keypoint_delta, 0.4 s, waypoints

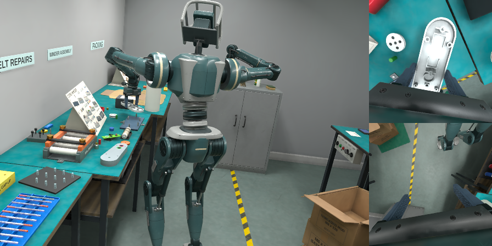R 323 332 2080, 0 100 0, -92 0 -38, 110. L -294 566 2066, 0 100 0, 75 0 66, 69. Base. Camera 644, 4 30 95, 99 -12 0

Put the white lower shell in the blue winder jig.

R500500500 L526499405512501458489501540 B500500500
